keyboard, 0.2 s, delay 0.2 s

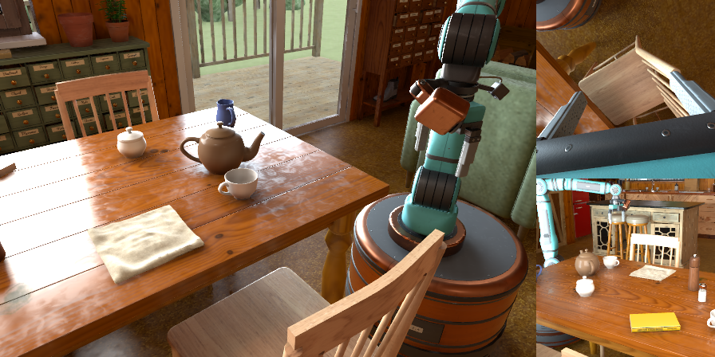R 343 353 710, 0 100 0, 33 0 -94, 110. Camera 1331, 0 49 87, 100 0 0

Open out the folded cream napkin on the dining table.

> a19 f2 w2 e1 x5
